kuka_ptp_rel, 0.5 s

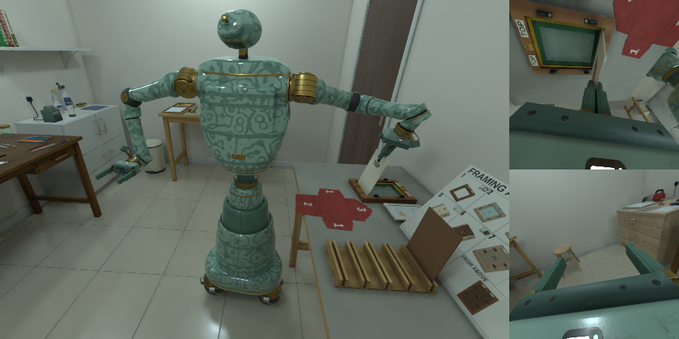R joints -26 79 -49 94 66 93 139, 282 -541 70, 99 -14 -7, -14 -99 -1, 110. L joints -65 44 76 101 143 -147 32, 41 603 184, -22 -28 -93, 11 -96 26, 2. Torso joints 369. Base. Camera 1053 225 573, -88 -15 -45, -18 98 2

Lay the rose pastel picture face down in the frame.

L: PTP_REL {A1 -0.45, A2 -1.06, A3 0.05, A4 1.60, A5 -0.51, A6 1.49, A7 1.72}
L: GRIP(41.5)
